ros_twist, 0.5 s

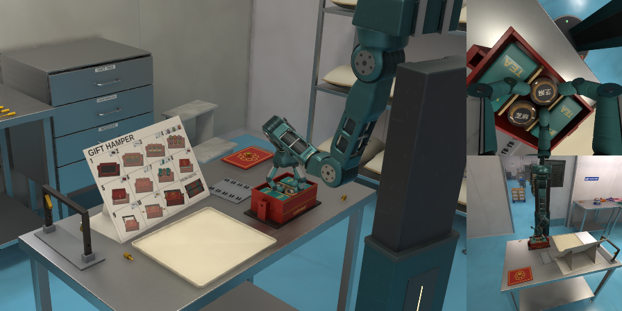R 402 -24 79, -22 -6 -97, -50 86 6, 49, tips 0 -33 137, 29 16 137, -28 16 137. Base. Camera -916 1077 936, 77 -50 -40, -53 -84 4

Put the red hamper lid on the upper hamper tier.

twist: {linear: {x: 0.034, y: 0.012, z: 0.094}, angular: {x: 0.02, y: -0.02, z: 0.04}}
gripper: {position: 0.050}
thumb: {thumb_x: 0.000, thumb_y: 0.000, thumb_z: 0.000}
index: {index_x: 0.000, index_y: 0.000, index_z: 0.000}
middle: {middle_x: 0.000, middle_y: 0.000, middle_z: 0.000}
cmd_vel: {linear: {x: 0.000, y: 0.000}, angular: {z: 0.000}}
